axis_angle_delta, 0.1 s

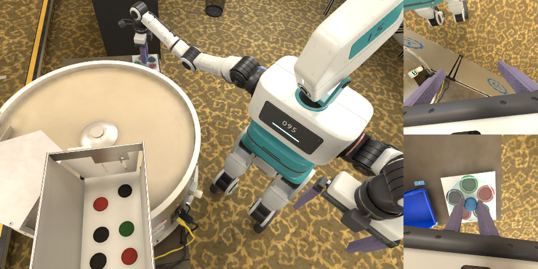R 73 -793 48, 0 0 -100, -79 -62 0, 29. L 368 209 399, 0 0 -100, 0 100 0, 128. Base. Camera 695 54 975, -45 -30 -84, -67 74 9

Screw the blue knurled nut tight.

right position: 0.0 0.0 0.2; rotation: -0.64 -0.25 0.72 0.1; gripper: 4.3
left position: 0.0 0.0 0.0
base: 0.0 0.0 0.0
